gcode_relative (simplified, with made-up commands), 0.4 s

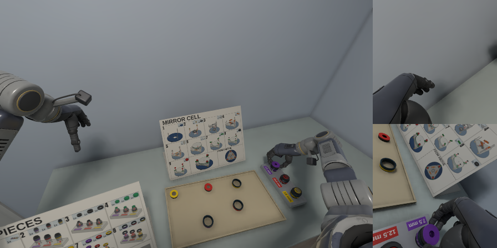R 496 -567 64, 0 1 -100, 76 65 0, 31, tips 15 23 124, 23 70 125, 6 68 125, -10 40 64, -21 39 58. L 568 209 364, 0 0 -100, -100 0 0, 96, tips 15 12 123, 21 -106 124, 4 -106 125, -13 -107 122, -28 -104 102. Base. Camera 118 -22 717, 75 -19 -63, -24 -97 0

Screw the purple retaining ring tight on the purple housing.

T1 G91 G1 X-0.2 Y0.3 Z-3.5 A-0.1 B0.0 C-2.7 S15.0
T1 M100 (thumb) 0.0 -0.9 0.3
T1 M100 (ring) 0.1 -0.1 -2.8
T1 M100 (little) 0.1 0.9 -2.6
